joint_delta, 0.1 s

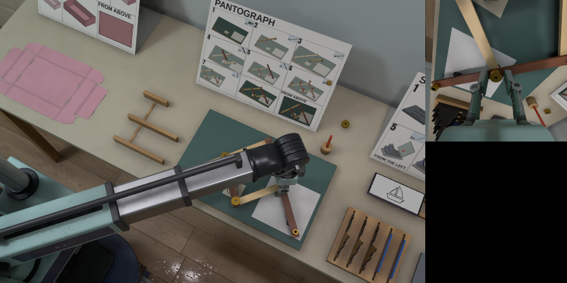R joints -46 90 135 135 0 -90 16, 554 529 68, 1 0 -100, -50 86 -1, 33. Torso joints 605. Base. Camera 617 131 1239, -23 33 -92, 87 48 -5

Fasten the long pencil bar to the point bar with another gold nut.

R501500500500502502090500 B500500500
